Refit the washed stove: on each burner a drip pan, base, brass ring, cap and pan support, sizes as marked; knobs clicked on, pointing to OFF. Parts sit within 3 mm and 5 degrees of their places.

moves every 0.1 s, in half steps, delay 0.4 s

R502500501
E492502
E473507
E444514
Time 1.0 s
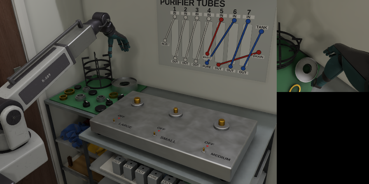C526 R469618616501600500557499582093t515490622i521603619m504605623r487605619l472601598e442577572

E412523
E383530
E360536
E346540
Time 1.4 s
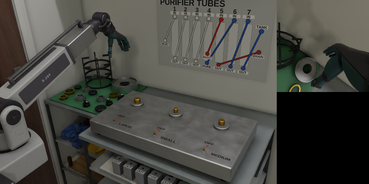C526 R469618616501600500557499582093t515490622i521603619m504605623r487605619l472601598e442577572

E341541
E344540
E357537
E379531
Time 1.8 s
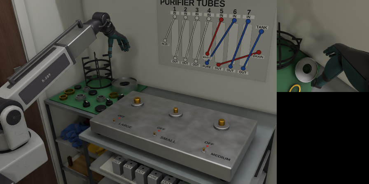C526 R469618616501600500557499582093t515490622i521603619m504605623r487605619l472601598e442577572

E408524
E441515
hold
hold
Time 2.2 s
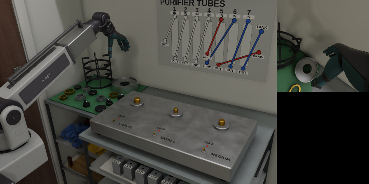C526 R469618616501600500557499582093t515490622i521603619m504605623r487605619l472601598e442577572

hold
hold
hold
hold
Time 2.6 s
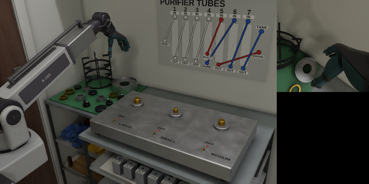C526 R469618616501600500557499582093t515490622i521603619m504605623r487605619l472601598e442577572

hold
E509498
E530493
E559485
E591477
E619470
E641465
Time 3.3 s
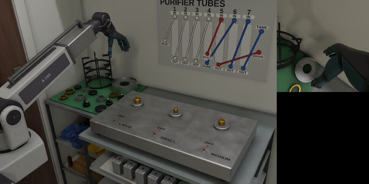C526 R469618616501600500557499582093t515490622i521603619m504605623r487605619l472601598e442577572

E655461
E661460
E658461
E646464
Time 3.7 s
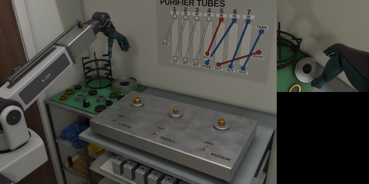C526 R469618616501600500557499582093t515490622i521603619m504605623r487605619l472601598e442577572

E626468
E598475
E565484
hold
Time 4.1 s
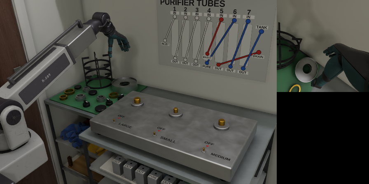C526 R469618616501600500557499582093t515490622i521603619m504605623r487605619l472601598e442577572

hold
hold
hold
hold
